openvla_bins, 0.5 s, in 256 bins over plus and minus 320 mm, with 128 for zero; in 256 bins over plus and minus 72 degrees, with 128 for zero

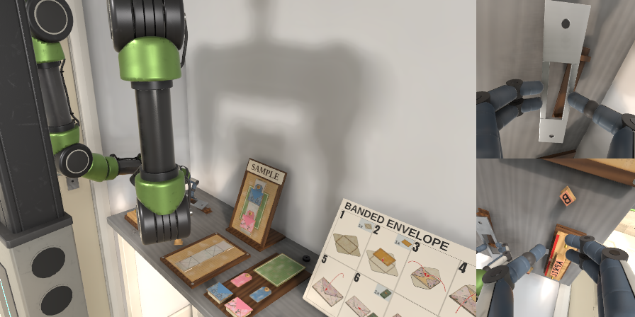R -243 184 1252, -6 76 65, -48 55 -68, 25, tips 0 -22 146, 12 21 146, -12 20 147. L -201 169 1493, 22 82 53, 61 -54 57, 29, tips 0 23 129, 12 -23 131, -12 -23 131. Base. Camera 727, 0 -93 -36

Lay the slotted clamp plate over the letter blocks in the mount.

128 128 128 128 128 128 51 128 128 128 128 128 128 128 128 128 92 128 90 123 131 144 28 128 128 128 128 128 128 128 128 128 128 128 128
